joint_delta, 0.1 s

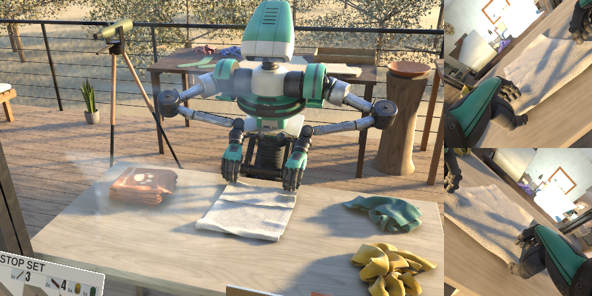R joints 88 44 -106 135 18 -83 98, 425 -54 844, 21 2 -98, 97 7 21, 42, tips 15 18 124, 21 75 126, 4 75 125, -12 76 122, -27 78 109. L joints 50 73 -68 141 17 -62 72, 427 168 844, 20 -4 -98, -97 15 -20, 42, tips 15 -18 125, 21 -75 125, 4 -76 125, -13 -76 122, -27 -78 109. Torso joints 220. Base. Camera 1860 401 1733, -84 -30 -45, -32 95 -4

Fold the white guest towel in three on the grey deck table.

R516506523513532490485501t500500500i500500500m500501500r500500500l500500500 L520507519514542485485500t500500500i500499500m500500499r500500500
